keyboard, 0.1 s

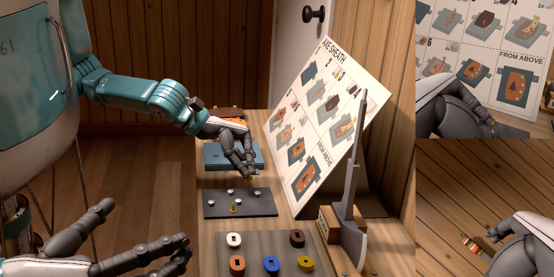R -74 299 386, 65 -9 75, 75 -5 -66, 96, tips 15 -12 123, 21 106 124, 4 106 125. L 84 484 811, 41 72 -57, -78 -6 -63, 0, tips 15 -34 125, 17 -50 125, 7 -44 71. Base. Camera 552, 0 45 89, 100 1 0

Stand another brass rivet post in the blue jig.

L> a6 r1 w22 k2 q2 j2
